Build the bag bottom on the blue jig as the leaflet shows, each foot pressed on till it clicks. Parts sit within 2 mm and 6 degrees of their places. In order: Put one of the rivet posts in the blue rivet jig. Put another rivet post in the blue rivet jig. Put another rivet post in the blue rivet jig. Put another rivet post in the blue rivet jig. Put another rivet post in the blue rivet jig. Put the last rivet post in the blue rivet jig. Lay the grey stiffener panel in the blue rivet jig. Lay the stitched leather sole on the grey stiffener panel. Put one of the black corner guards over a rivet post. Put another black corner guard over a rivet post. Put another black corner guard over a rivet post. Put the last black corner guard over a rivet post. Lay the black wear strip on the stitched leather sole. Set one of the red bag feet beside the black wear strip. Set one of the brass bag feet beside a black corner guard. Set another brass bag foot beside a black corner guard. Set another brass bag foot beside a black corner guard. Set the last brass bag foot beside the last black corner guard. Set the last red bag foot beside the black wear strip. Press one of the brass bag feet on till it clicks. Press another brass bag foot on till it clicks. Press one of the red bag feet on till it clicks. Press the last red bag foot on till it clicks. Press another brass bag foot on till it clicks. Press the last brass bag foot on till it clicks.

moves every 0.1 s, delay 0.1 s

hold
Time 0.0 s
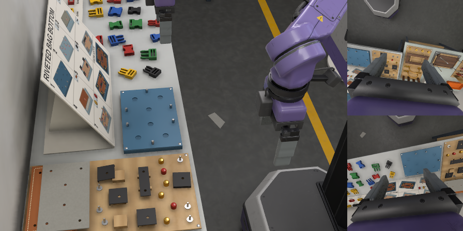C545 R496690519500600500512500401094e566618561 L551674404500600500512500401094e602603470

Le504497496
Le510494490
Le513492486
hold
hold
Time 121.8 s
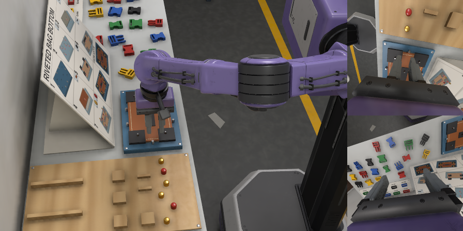C545 R465690576500600500505500400094e546617589 L491738469499600500401500488023e544646418

L512502443
L511505452
L508508462
L506510476
L502509487
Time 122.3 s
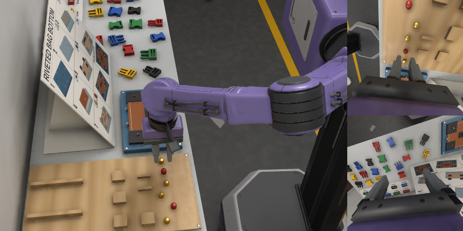C545 R465690576500600500505500400094e546617589 L497740447500600501401500488023e557647403

hold
L500503499
hold
hold
hold
L500510500
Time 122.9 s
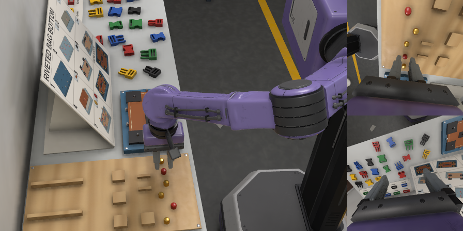C545 R465690576500600500505500400094e546616589 L497742445500600500401500488023e558648402

L500520501
L500521501
L500514501
hold
hold
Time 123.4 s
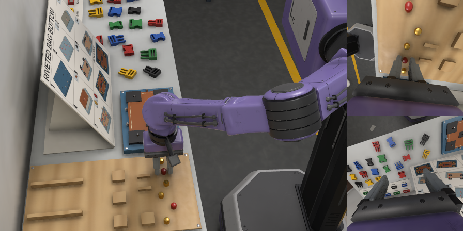C545 R465691576500600500505500400094e546616589 L497748445500600500401500488023e556651402

hold
L500500499500500500477
hold
hold
L500500500
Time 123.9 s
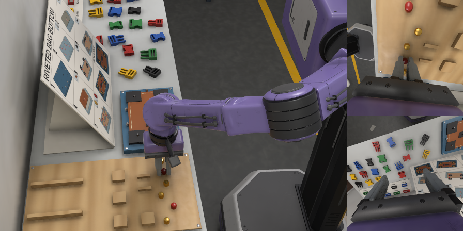C545 R465690576500600500505500400094e546616589 L497748445500600500401500488014e556651402

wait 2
L500490501
L499480504
L496469518
L492467536
L488474553
L485486562
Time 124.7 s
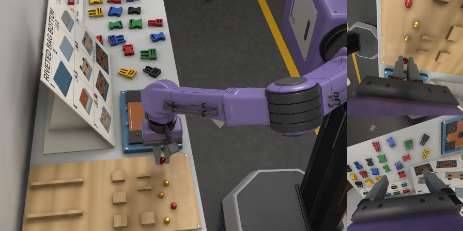C545 R465690576500600500505500400094e546617589 L496740450500600500401500488014e555647404

L485496564
L486499561
L488500552
L491501542
L493501530
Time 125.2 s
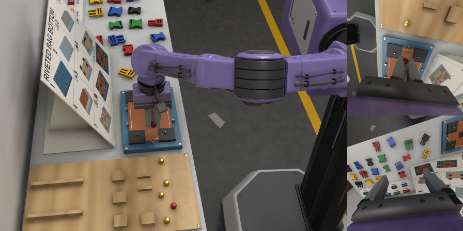C545 R465691576500600500505500400094e546616589 L489736477500600499401500488014e542646422

L496501519
L497501509
hold
hold
hold
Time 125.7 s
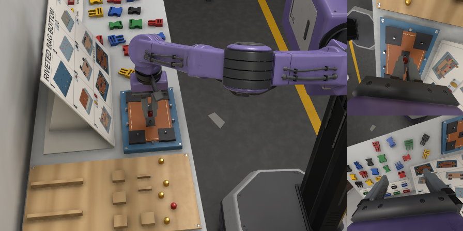C545 R465690576500600500505500400094e546616589 L487736486500600500401500488014e538648429

hold
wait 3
L500508500
L500515501
L501517501
L500513501
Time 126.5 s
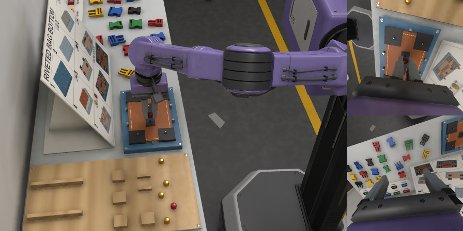C545 R465690576500600500505500400094e546617589 L487740486500600500401500488014e537650429

L501509500
L501507500
hold
L500502500
hold
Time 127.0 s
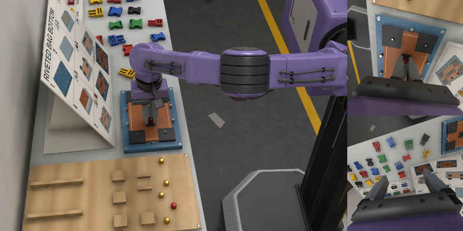C545 R465690576500600500505500400094e546616589 L487743486500600500401500488014e537651430

hold
L500501500500500500510
L500501500500500500508
hold
hold
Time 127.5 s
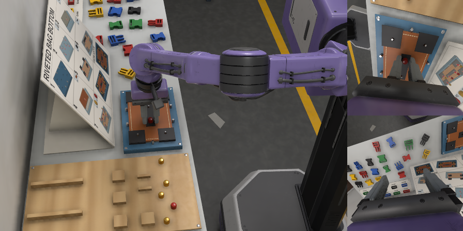C545 R465691576500600500505500400094e546617589 L487743486500600500401500488022e537651430

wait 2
L500493500
L500486497
L502484484
L505487469
L507492452
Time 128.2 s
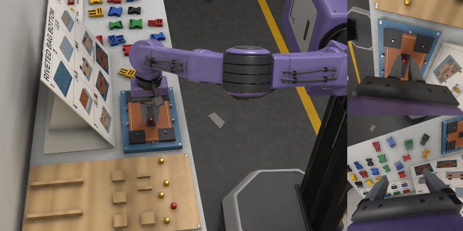C545 R465691577500600500505500400094e546617589 L487739481500600500401500488022e539649425

L508495442
L509498436
L509500435
L509500435
L509500436
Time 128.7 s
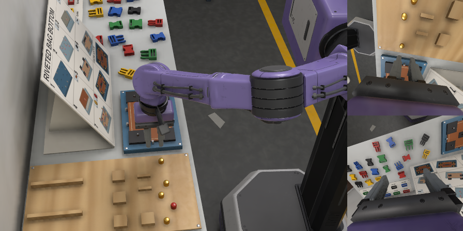C545 R465690576500600500505500400094e546617589 L491738457500600500401500488022e549647410

L509501439
L508502443
L507505451
L505507461
L504509476
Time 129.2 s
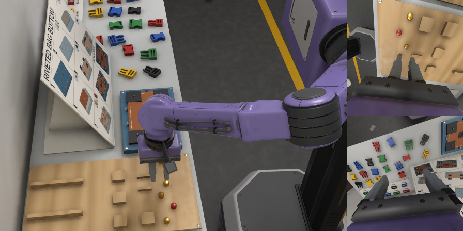C545 R465690576500600500505500400094e546617589 L495739431500600501401500488022e563649397

L501509487
hold
L500503499
hold
hold
hold
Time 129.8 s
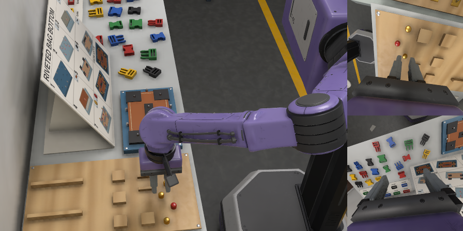C545 R465690576500600500505500400094e546617589 L496742426500600500401500488022e565651395

L500511500
L500521500
L500522500
L500514500
hold
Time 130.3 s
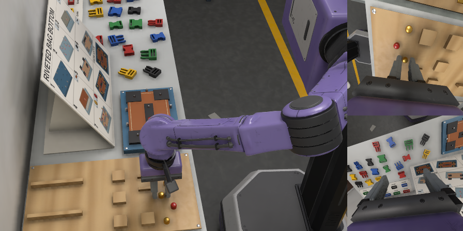C545 R465690576500600500505500400094e546616589 L496748426500600500401500488022e563653396

hold
hold
L500500501500500500478
hold
hold
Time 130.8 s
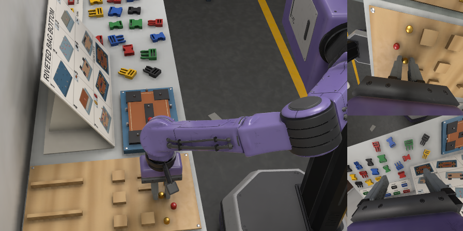C545 R465690576500600500505500400094e546616589 L496749426500600500401500488014e563653396

L500500500
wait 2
L500491500
L499481503
L494470515
L490467530
L484474546
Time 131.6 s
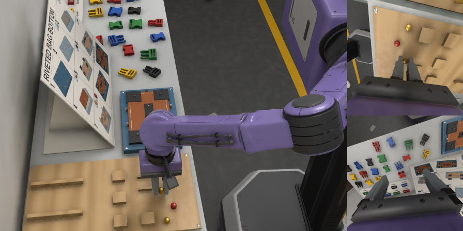C545 R465690576500600500505500400094e546617589 L495743428500600500401500488014e564651396

L481484555
L479494560
L479498561
L480500558
L482501554
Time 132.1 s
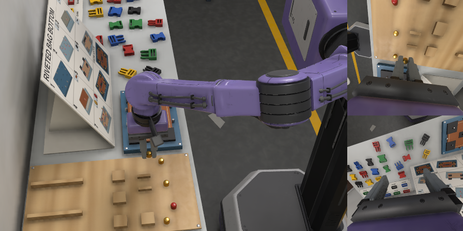C545 R465691576500600500505500400094e546616589 L487736451501600499401500488014e551647409

L484501546e478502534
L487501538e483502529
L491501526e489502520
L494501516e494502512
hold
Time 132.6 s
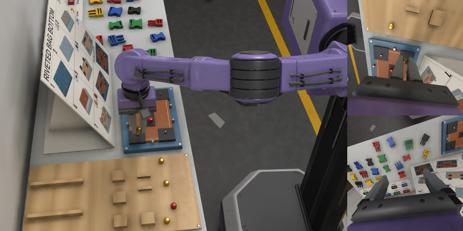C545 R465691576500600500505500400094e546616589 L479736471500600500401500488014e540648424

L499500502
hold
hold
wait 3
L500508500
L500516500
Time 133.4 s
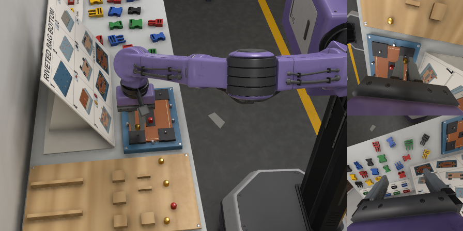C545 R465690576500600500505500400094e546617589 L479736473500600500401500488014e540649425

L500518500
L500513500
L500508500
L500506500
L500504500
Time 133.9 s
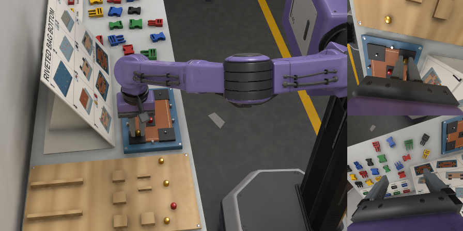C545 R465691576500600500505500400094e546617589 L479742473500600500401500488014e538652426

hold
hold
L500501500500500500510
L500501500500500500508
hold
